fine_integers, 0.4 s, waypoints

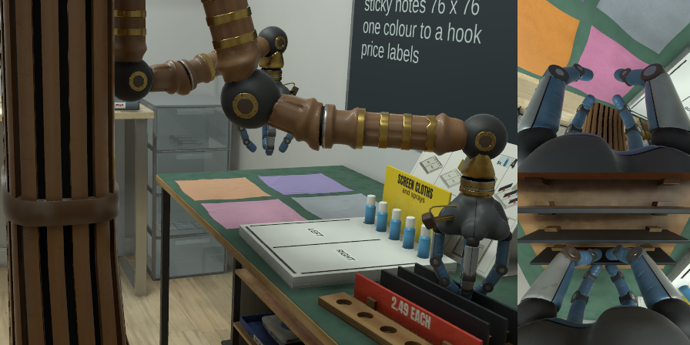R 565 -448 61, 0 0 -100, 58 81 0, 17, tips 0 -19 179, 19 0 179, 0 18 179, -18 0 179. L 470 330 178, 0 0 -100, 97 -26 0, 60, tips 0 40 179, 40 0 179, 0 -40 179, -40 0 179. Base. Camera -239 -1459 548, 35 91 -23, 94 -35 4
56463,-44848,6137,9560,29886,55,1726,0,-1866,17949,1894,-25,17920,-5,1820,17895,-1792,8,17924,46988,33047,17828,-24934,-19111,-41,6002,0,3980,17878,3955,0,17878,-2,-3983,17876,-3953,2,17878,0,0,0

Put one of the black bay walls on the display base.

56354,-44822,6065,9556,29884,59,958,0,-1858,17929,1794,-25,17920,-6,971,17831,-1305,13,17880,47014,33052,17814,-24932,-19110,-43,6029,0,3976,17881,3993,0,17900,-2,-4009,17899,-3993,2,17900,-1,15,1
